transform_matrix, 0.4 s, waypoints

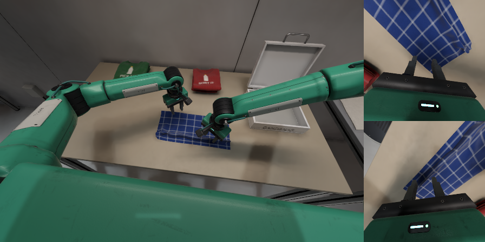R 457 -76 893, 7 6 -100, 60 79 9, 40. L 592 100 892, 3 -5 -100, -61 79 -5, 40. Base. Head 8 55. Camera 127 10 1471, 56 8 -82, 14 -99 0
right matrix: -0.795 0.602 0.072 0.457 0.606 0.794 0.056 -0.076 -0.023 0.088 -0.996 0.893; gripper: 0.040
left matrix: -0.792 -0.610 0.028 0.592 -0.611 0.790 -0.045 0.100 0.006 -0.053 -0.999 0.892; gripper: 0.040
base: 0.000 0.000 0.000
head: 0.139 0.960

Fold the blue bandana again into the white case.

right matrix: -0.972 0.210 0.104 0.452 0.214 0.976 0.031 -0.023 -0.095 0.053 -0.994 0.870
left matrix: -0.973 -0.227 0.048 0.618 -0.228 0.973 -0.022 0.040 -0.041 -0.032 -0.999 0.868
